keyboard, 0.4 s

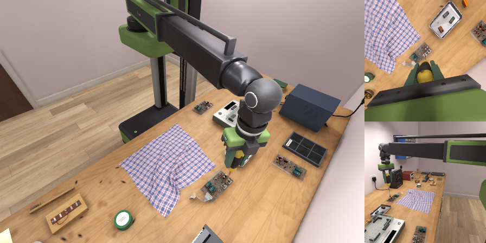R 176 476 305, 0 100 0, 98 0 19, 33. Camera 646, 2 70 71, 100 -3 0

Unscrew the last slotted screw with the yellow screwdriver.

> f4 x10
